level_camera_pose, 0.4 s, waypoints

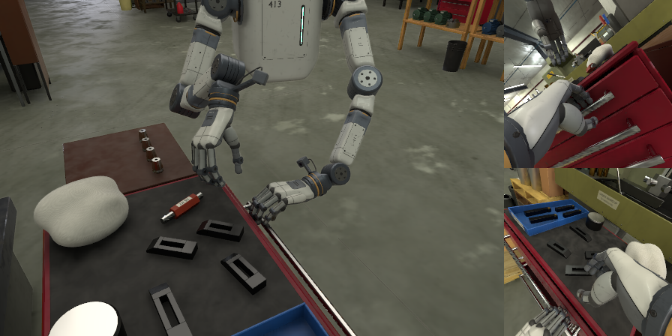R -56 412 619, 28 94 -21, -63 1 -78, 42, tips 15 18 124, 21 75 125, 4 75 125, -13 76 122, -27 78 109. L 13 583 678, -60 74 -31, 67 67 32, 30, tips 16 -27 124, 23 -72 125, 4 -72 125, -12 -72 121, -27 -69 109. Camera 626, -1 54 84, 100 2 0
R486603405528594479437501422042t500500500i500500500m500500500r500500500l500500500 L503646419440574469567567532030t500500500i500500500m500500500r500500500l500500500

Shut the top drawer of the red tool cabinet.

L505643420440574469566567532028t500502500i499503500m500503500r499503500l499498500
